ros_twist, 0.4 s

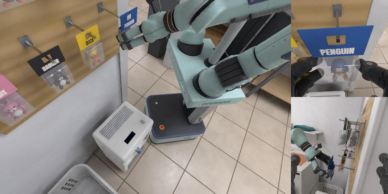R 377 -142 1424, 55 83 -7, 83 -55 8, 152, tips 0 -92 177, 15 90 178, -15 90 178. L 486 95 1223, 56 -56 -61, -70 -71 0, 64, tips 0 43 176, 15 -44 178, -15 -44 178. Camera 540 574 1553, -17 -52 -84, -98 15 11

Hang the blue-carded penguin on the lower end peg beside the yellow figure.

right_twist: {linear: {x: 0.000, y: 0.000, z: 0.000}, angular: {x: 0.00, y: 0.00, z: 0.00}}
right_gripper: {position: 0.152}
right_thumb: {thumb_x: 0.000, thumb_y: 0.000, thumb_z: 0.000}
right_index: {index_x: 0.000, index_y: 0.000, index_z: 0.000}
right_middle: {middle_x: 0.000, middle_y: 0.000, middle_z: 0.000}
left_twist: {linear: {x: 0.012, y: -0.014, z: -0.037}, angular: {x: 0.00, y: 0.00, z: 0.00}}
left_gripper: {position: 0.049}
left_thumb: {thumb_x: 0.000, thumb_y: 0.000, thumb_z: 0.000}
left_index: {index_x: 0.000, index_y: 0.000, index_z: 0.000}
left_middle: {middle_x: 0.000, middle_y: 0.000, middle_z: 0.000}
